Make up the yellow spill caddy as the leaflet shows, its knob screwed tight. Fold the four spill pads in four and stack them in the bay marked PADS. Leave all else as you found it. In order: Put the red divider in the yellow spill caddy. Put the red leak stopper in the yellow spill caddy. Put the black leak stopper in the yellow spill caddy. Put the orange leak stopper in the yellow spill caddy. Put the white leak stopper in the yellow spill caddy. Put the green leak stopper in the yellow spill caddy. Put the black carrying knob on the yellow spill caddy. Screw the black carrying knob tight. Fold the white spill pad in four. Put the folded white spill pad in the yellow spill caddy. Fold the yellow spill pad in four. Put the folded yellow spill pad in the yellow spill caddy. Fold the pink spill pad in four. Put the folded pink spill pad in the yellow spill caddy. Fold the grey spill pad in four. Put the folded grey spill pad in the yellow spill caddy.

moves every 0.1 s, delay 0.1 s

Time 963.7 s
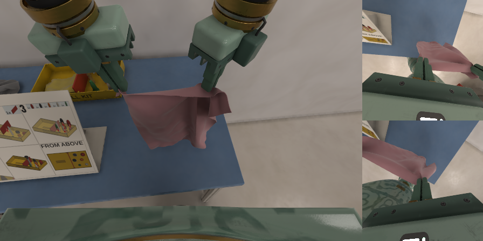C558 R510558309487599506568505573002e590507299 L470557306510599511599490501002e393494285 E500557

hold
hold
hold
hold
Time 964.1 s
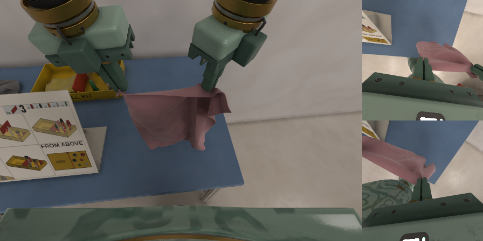C558 R510558309487599506568505573002e590507299 L470557306510599511599490501002e393494285 E500557

R500500499500500501500
hold
hold
hold
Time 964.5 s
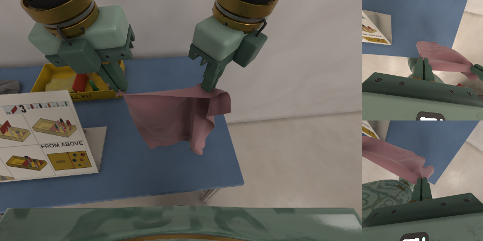C558 R510558308486599506568505573002e590507299 L470557306510599511599490501002e393494285 E500557

hold
hold
hold
hold
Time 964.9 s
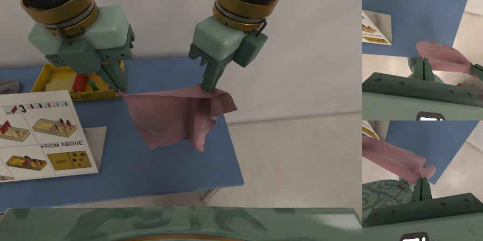C558 R510558308486599506568505573002e590507299 L470557306510599511599490501002e393494285 E500557

hold
hold
hold
hold
